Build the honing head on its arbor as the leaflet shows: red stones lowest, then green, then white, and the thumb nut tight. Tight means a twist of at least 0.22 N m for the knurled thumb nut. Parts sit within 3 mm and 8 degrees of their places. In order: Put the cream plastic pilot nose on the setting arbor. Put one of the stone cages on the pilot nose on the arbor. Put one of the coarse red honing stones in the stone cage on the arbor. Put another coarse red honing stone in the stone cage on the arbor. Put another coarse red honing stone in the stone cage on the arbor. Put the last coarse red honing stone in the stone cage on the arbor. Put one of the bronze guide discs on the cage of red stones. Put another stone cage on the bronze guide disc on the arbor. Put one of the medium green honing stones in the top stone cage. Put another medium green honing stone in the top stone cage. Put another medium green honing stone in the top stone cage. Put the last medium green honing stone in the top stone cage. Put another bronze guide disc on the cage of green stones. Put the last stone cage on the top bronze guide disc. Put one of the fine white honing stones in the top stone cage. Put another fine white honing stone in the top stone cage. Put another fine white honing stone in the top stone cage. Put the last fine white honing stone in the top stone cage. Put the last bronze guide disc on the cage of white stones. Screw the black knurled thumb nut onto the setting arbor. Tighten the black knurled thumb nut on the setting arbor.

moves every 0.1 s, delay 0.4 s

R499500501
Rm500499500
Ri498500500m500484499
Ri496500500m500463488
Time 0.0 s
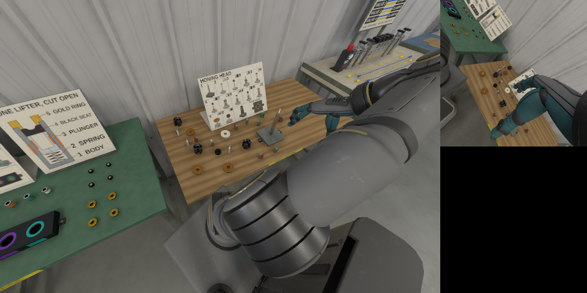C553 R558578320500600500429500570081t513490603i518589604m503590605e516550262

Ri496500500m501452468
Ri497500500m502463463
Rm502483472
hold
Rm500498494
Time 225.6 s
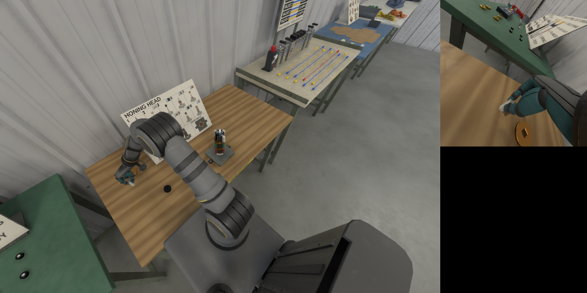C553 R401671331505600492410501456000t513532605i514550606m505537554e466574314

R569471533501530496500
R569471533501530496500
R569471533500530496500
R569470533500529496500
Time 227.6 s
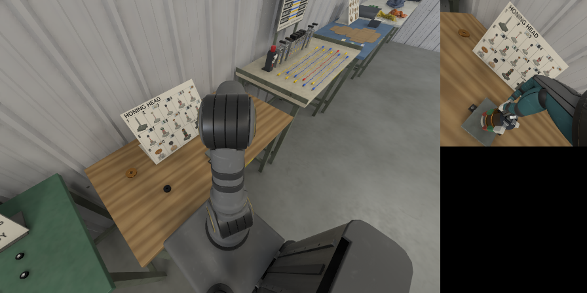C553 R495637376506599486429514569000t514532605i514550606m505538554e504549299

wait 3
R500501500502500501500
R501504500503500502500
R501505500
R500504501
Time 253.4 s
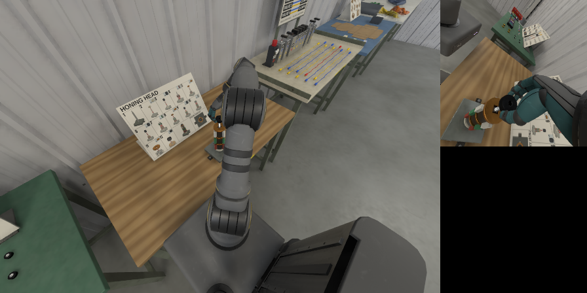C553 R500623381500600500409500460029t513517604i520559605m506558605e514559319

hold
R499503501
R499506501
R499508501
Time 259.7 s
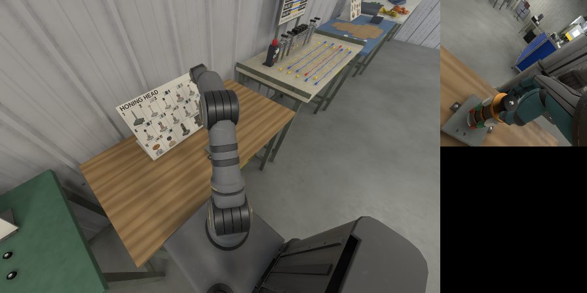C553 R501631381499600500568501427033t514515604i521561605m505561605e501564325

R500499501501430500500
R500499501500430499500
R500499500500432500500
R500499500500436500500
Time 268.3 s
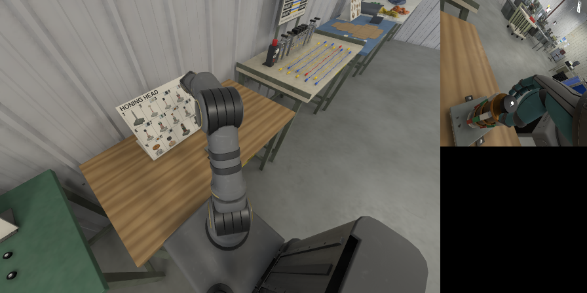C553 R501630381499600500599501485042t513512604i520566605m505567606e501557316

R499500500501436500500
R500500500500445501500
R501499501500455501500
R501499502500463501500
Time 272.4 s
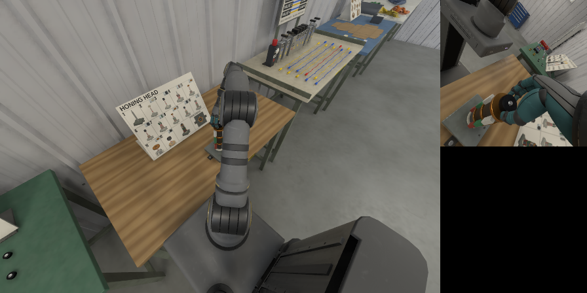C553 R500630381500600500430500428029t512517604i520559605m505558605e512565326

R500499500500571500500
R500500500500571500500m500494498
R500500500500569500500
R500499500500559500500
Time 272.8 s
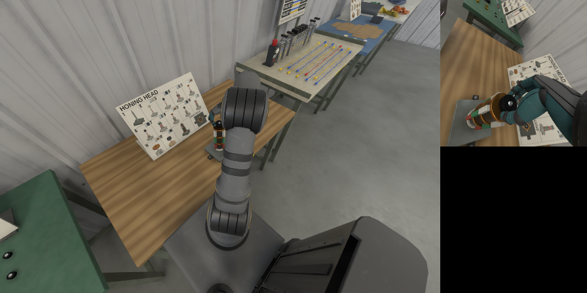C553 R500630381500600500400500501029t512517604i520559605m505558605e513555313

R499499500501547500500
R499500500501538499500
R499500500500535499500
R499500500500533499500
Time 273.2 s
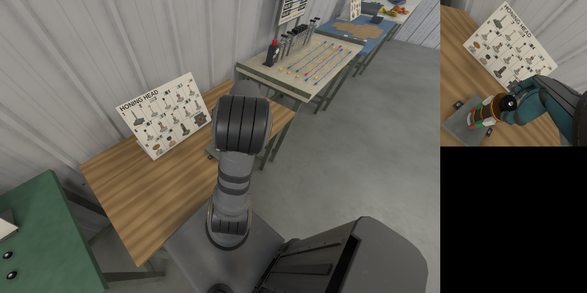C553 R501631381500600499435501576029t511517604i520559605m505558605e509548295

R498500500500533500500
R498500500500532500500
R499499500500533499500
R499500500500540499500
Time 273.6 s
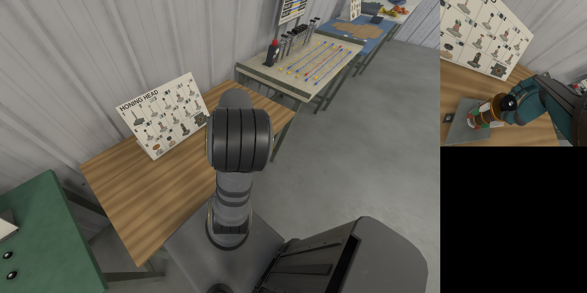C553 R501631381500600499483501598029t512518604i520559605m505558605e508547287

R499500500500551498500t504512498i499492498
R499499501500562499500
R499499501500568498500
R499499501500570499500
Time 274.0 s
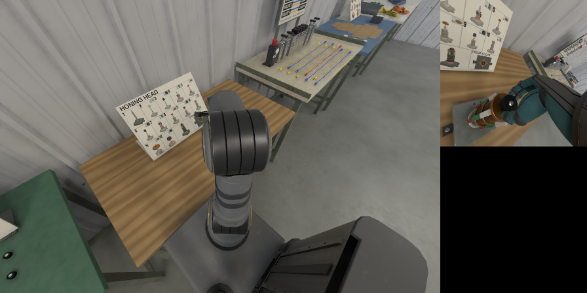C553 R501631381499600499522501598029t511518604i520559605m505559605e506547286

R498500500500570498500
R498500500499571499500e491525555
R498500500499571499500
R499500501499570499500
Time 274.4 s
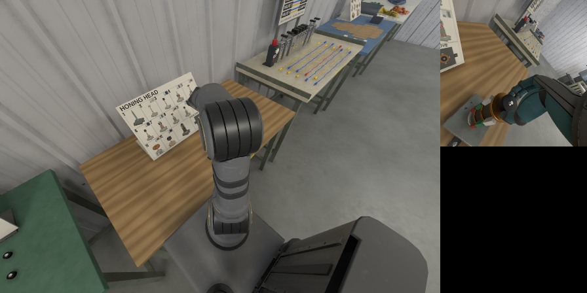C553 R501630381498600500578502563029t512517604i520559605m505558605e505548296

R499500501499567499500
R499499501499558499500
R499499501499544500500
R499499501499528500500
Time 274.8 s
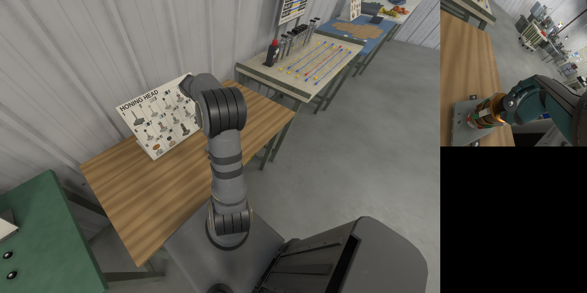C553 R501631381499600501599501483029t512517604i520559605m505558605e501556314

R499500501499514500500
hold
hold
R500499501500500500500
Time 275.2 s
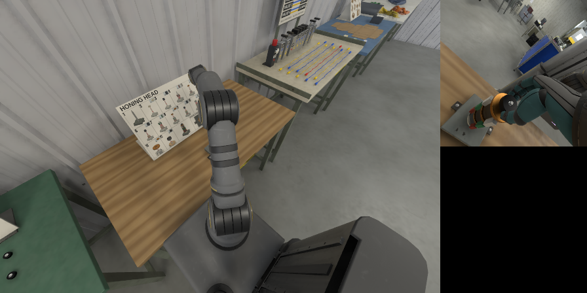C553 R501631380500600500563500422029t512517604i520559605m505558605e500565325

hold
Rt501506499i500496499m500497499
R500500501t501500500i500499500m500499500
R500500501500495500500t500499500i500501500m500501500
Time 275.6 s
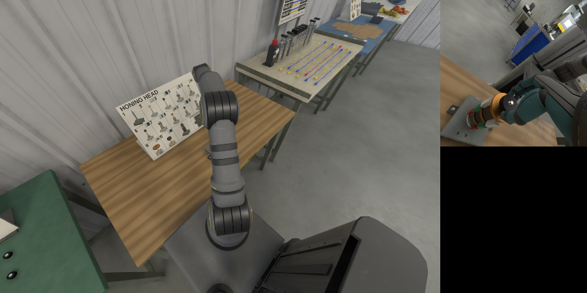C553 R501631381500600500553500415029t512517604i520559605m505558605e501567327

R500500500500487500500t500498500i500502500m500501500
R500499500500473500500t500498500i500502500m500502500e500490489
R500499501500457500500t500497500i500503500m500503500
R500499501500443500500t500496500i500505500m500508500
R500499501500435500500t501497500m500506500
R500499500500431500500
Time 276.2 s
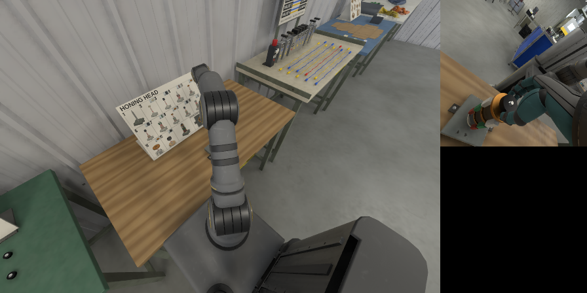C553 R501631381500600500560500420033t512515604i520561605m505560605e501566326

R500499500501430499500t501500500
R500499500501429500500
R499499500501429500500
R500500501500430500500
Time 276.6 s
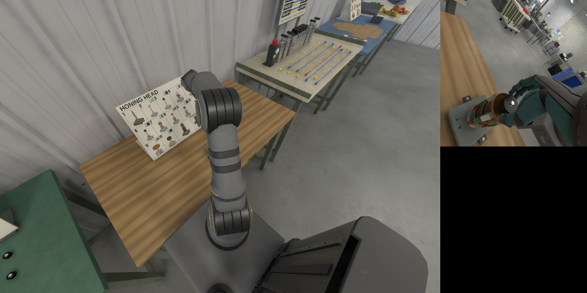C553 R501631381499600500597501474042t512512604i520566605m505567606e501559318

R500500500500432500500
R500500501500438500500
R500499501501449501500
R500499502501460501500
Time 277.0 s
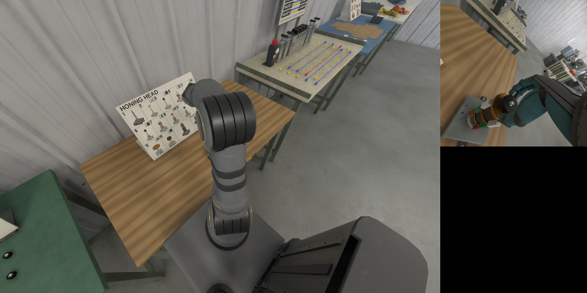C553 R501630381499600500583501556042t513512604i520566605m505567606e504550300

R501499502501466501500
R501499502500468500500
R501499501500467500500
R500499501500466500500
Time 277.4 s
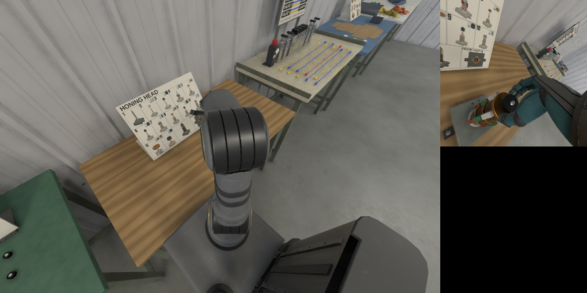C553 R500631381500600499526501597042t513512604i520566605m505567606e506547288

R499500501501465501500
R499499502501463501500
R499499502501453500500
R499499502500441500500
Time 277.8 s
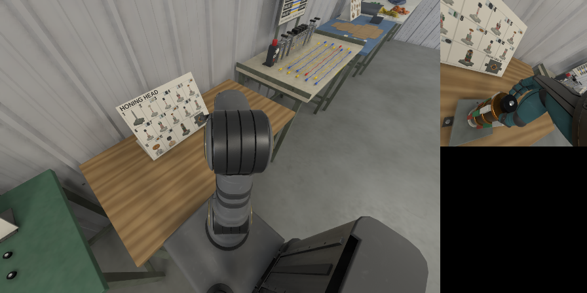C553 R501631381500600499487501599042t513512604i520566605m505567606e507547287

R499500501500432500500
R499500501500429501500
R499500500500429501500
R499501499500429501500e511527552
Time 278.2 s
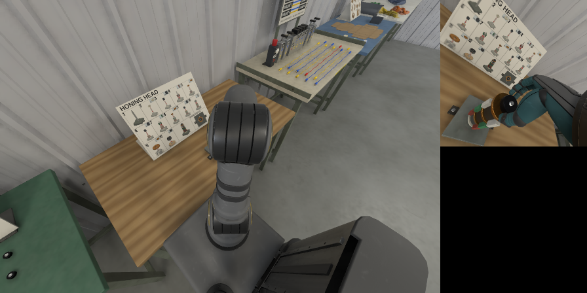C553 R501630381500600500442501582042t513512604i520566605m505567606e508547292

R500501499500429500500
R500501499500430500500
R500500499499432500500
R500500500499437499500
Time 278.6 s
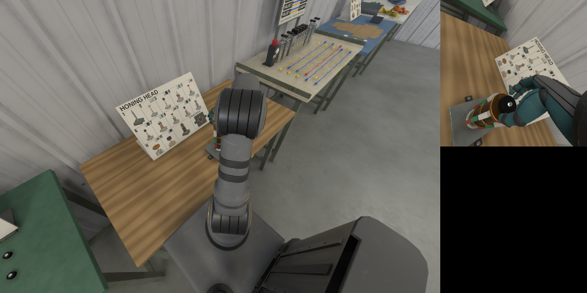C553 R500630381500600500401500512042t513512604i520566605m505567606e511553308

R500500500500449499500
R500500500500463499500
R500500500500479499500
R500500500
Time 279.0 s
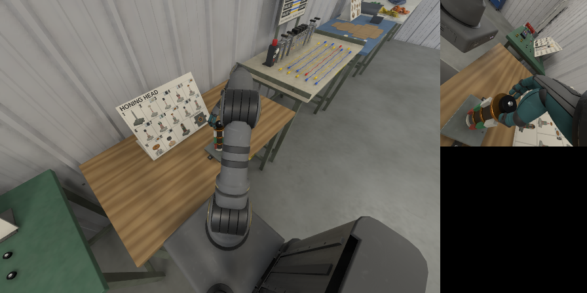C553 R500630381499600500425499434042t513512604i520566605m505567606e513563324

hold
R499500500500500500500
hold
Rt500503500i500497500m500497500
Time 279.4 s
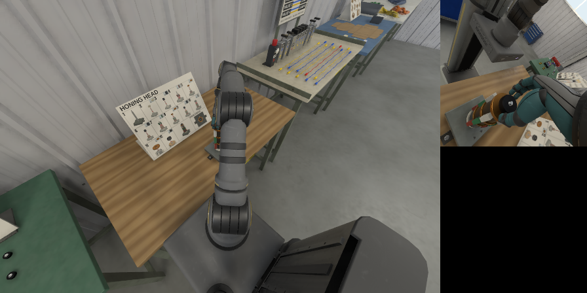C553 R500630381500600500459500409042t513512604i520566605m505567606e510568329

R500500500t500505500i500495500m500495500
Rt500505500i500495500m500495500
Rt500505500i500495500m500494500
Rt500499500i500495500m500494500
Rt500499500i500495500m500494500
R499499500500501500500i500499500m500497500
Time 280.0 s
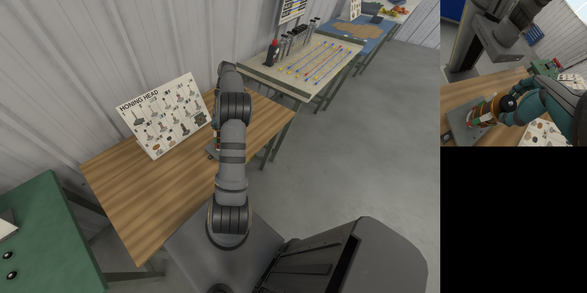C553 R500631381500600500459500409038t513514604i520564605m505565606e510569330

R499499501500508500500t501507499i499498499m500498499
R500500501500519500500t501513498i499496499m500497498
R500500501500535500500t501516497i499493498m500495497
R500500500500550500500
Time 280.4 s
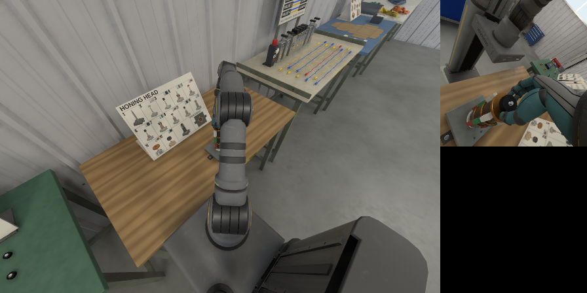C553 R500631381500600500459500409032t513515605i520560606m505559606e510569330

R499499500500562500500i499492498m500493498
R500499500500568500500
R499499500500570500500t503514497i499493499
R500499500500571500500m500494498
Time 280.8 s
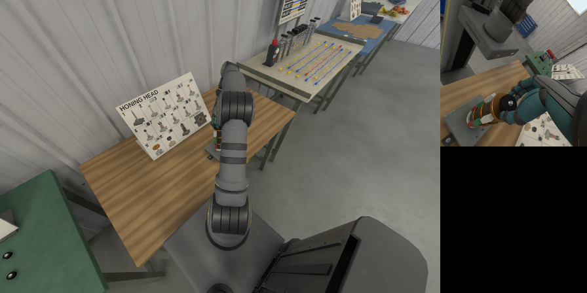C553 R500631381500600500443500418029t512517604i520560605m505558605e511567328

R500499500500571501500
R500499500500571501500
R500500500500571500500
R500500500500568500500
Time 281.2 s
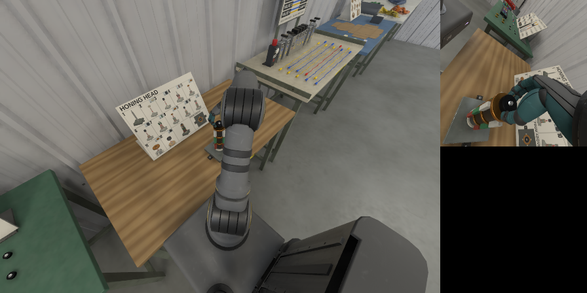C553 R500631381501600500402501481029t511517604i520559605m505558605e513558316

R499499499500558500500
R499500499500546500500
R499500499500537499500t504514497
R498500500500534499500
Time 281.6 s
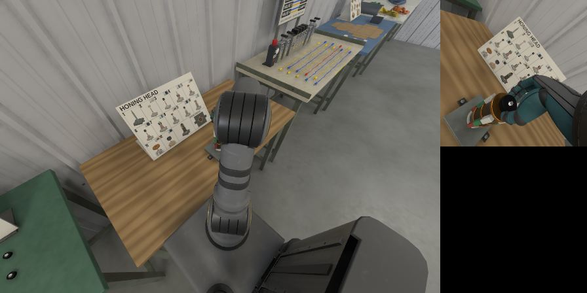C553 R500631381500600499421500561029t511517604i520559605m505558605e510549299

R498500500500533499500
R498500500500533500500
R498500500500532499500
R498500500500532499500
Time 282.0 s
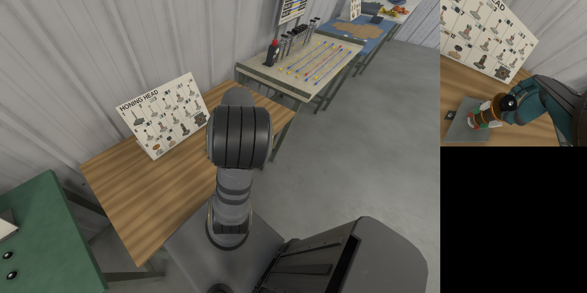C553 R501631381499600499472501596029t511518604i520559606m505558605e508547288

R498500500500539499500
R498500500500550499500t505514497i499492498
R498500501500561499500
R498499501500567498500
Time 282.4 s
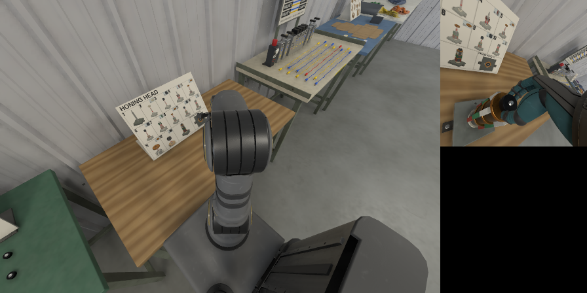C553 R501631381499600499511501599029t512518604i520559606m505558605e507547286

R498499501500570498500
R498499501500571498500e491520555
R498500501500571499500
R499500501499571499500
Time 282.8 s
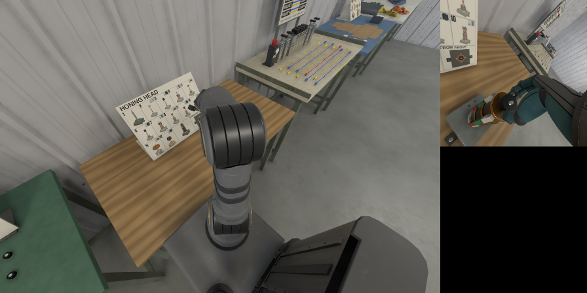C553 R501631381498600499562502579029t513518604i520559605m505558605e505547292

R499500501499569499500
R499500501499567499500
R499500501499559500500
R499499501499546500500
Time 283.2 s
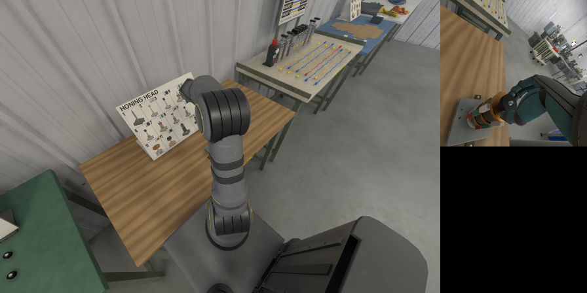C553 R501631381499600501600501506029t513518604i520559605m505558605e502553309

R500499501499530500500
R500499501500516500500
R500500501500506500500
hold
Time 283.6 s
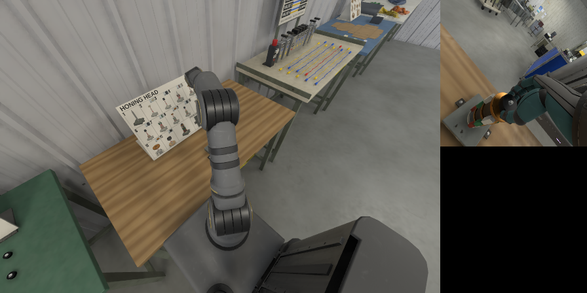C553 R501631380500600501574501433029t513518604i520559605m505558605e500563323

hold
Rt502508499i499495499m500497499
R500500501500499500500t500501500i500499500m500499500
R500500501500492500500t500499500i500501500m500501500
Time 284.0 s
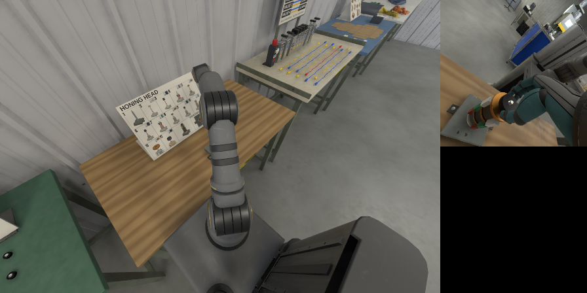C553 R500631380500600500553501415029t513518604i520559605m505558605e501566327

R500500501500481500500t500499500i500502500m500502500e501494494
R501499501500464500500t500498500i500502500m500502500
R501499501500450500500t500497500i500502500m500503500
R500499500500438500500t500495500i500505500m500507500
R499499500500433500500i500504500
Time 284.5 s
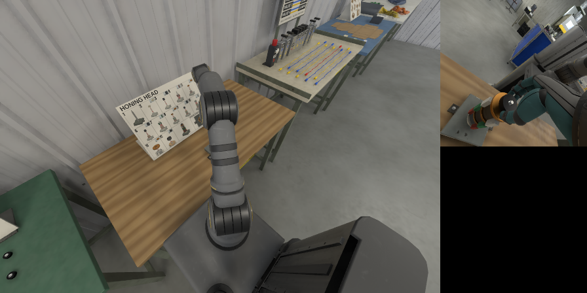C553 R500631381500600500557500418031t513516604i520561606m505559605e500566327

R500499500500430500500t500498500m500504500
R500499501501430500500
R500499501501429500500
R500500500501430500500
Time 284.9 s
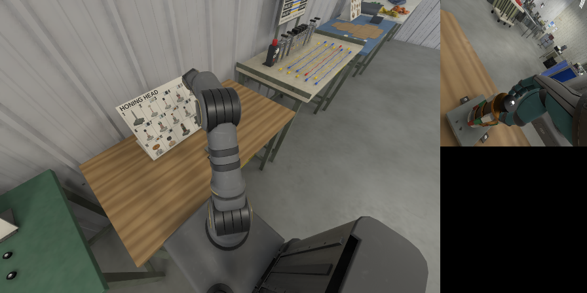C553 R501631381499600500593501464039t513513605i520565606m505565605e500560320

R500500500500431500500
R500500500500433500500
R499499501501443500500
R500499501501455501500
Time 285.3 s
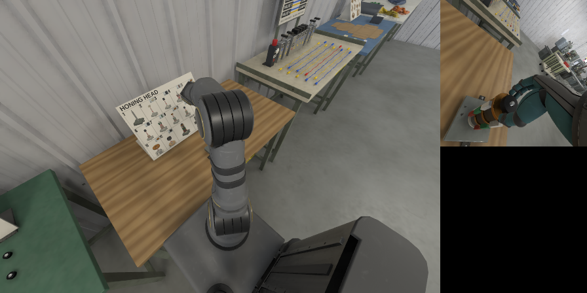C553 R501631381499600500588501547043t513512604i520566606m505567605e503550303

R500499502501464501500
R501499502500467501500
R501499502501467500500
R501499501500467500500
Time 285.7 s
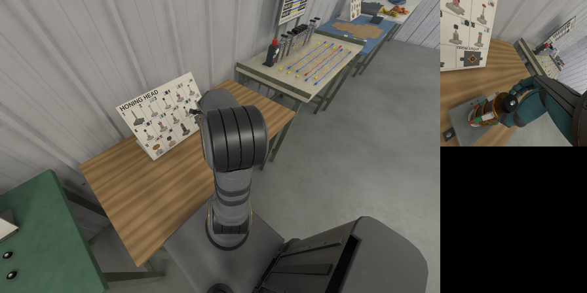C553 R500631381500600499531501595043t513512604i520566606m505567605e506547288

R500500501500466500500
R499499502500466500500
R498499502501460501500
R498499501501449501500
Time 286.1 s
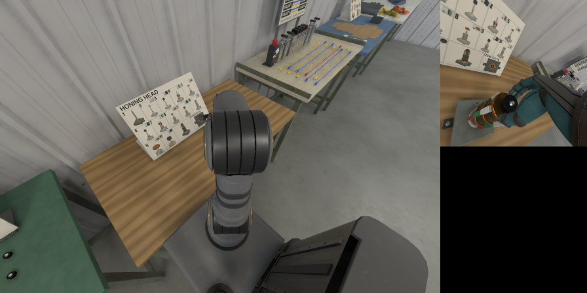C553 R501631381500600499492501600043t513512604i520566606m505567605e507547286

R499500501501437501500
R499500501501431500500e512515550
R499500501500429500500
R499500500500429500500
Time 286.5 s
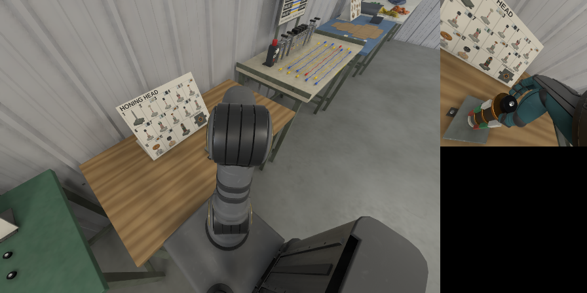C553 R500631381500600499451501587043t513512604i520566606m505567605e508547290

R500501499499429500500
R500501499499429500500
R500501499499430500500
R500500499499433500500
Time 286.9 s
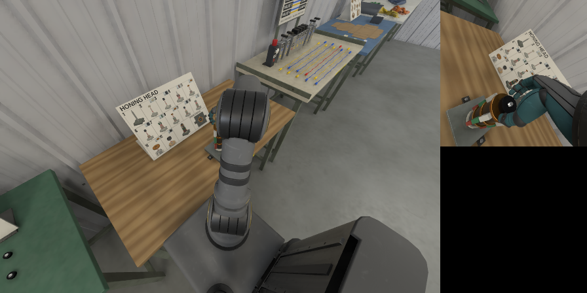C553 R500631381500600501403500524043t513512604i520566606m505567605e511551305

R500500499500441500500
R500500500500454499500
R499500500500470499500
R500500500500485499500
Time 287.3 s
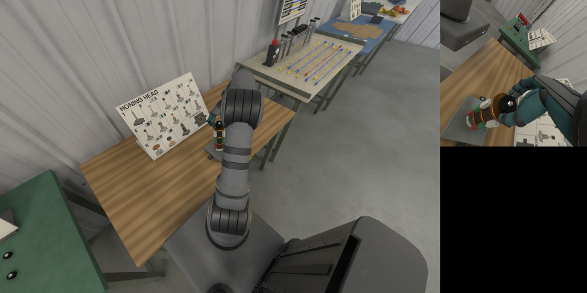C553 R500631381499600500418500443043t513512604i520566606m505567605e513561322

hold
R500500500
hold
hold
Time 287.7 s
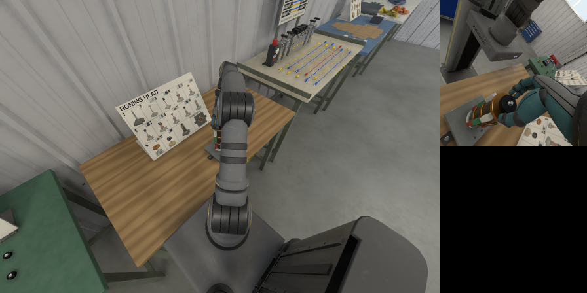C553 R500631381499600500457500410043t513512604i520566606m505567605e511568329

Rt500506500i500495500m500495500
R500501500
R500500500i500494500m500495500
Rt499500500i500494500m500495500
Rt500499500i500494500m500495500
R500499500500501500500i500499500m500495500
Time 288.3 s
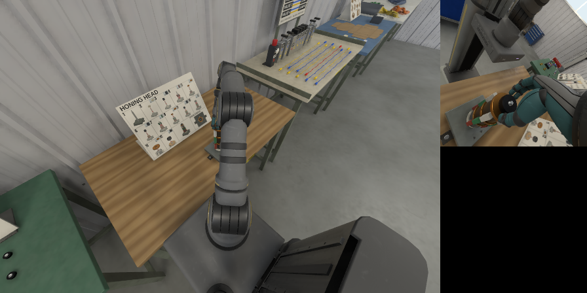C553 R500631381500600500459500409041t513512605i520566606m505566605e510569329

R500499500500508500500m500495500
R500499501500518500500t500501500i499497500m500499500
R500500501500535500500t500507499i499494499m500497499
R500500501500550500500t501512498i499492498m500495497
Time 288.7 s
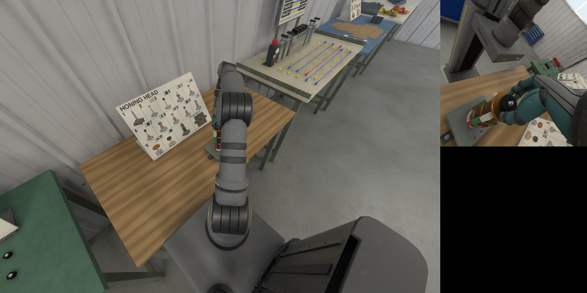C553 R500631381500600500459500409032t513515605i520560606m505560605e510569330

R500500501500562500500t501515497i499491498m500493497
R500499501500568500500
R500499501500570500500t503515497i499491498m500493498
R500499501500571501500
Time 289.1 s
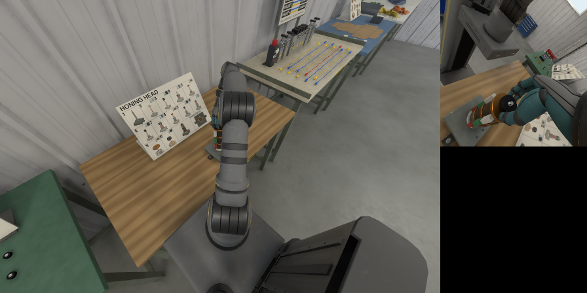C553 R500631381500600500443500418031t512515605i520559606m505558606e512567328

R501499501500571501500
R501499501500571500500
R501499500500571500500
R501500499500569500500
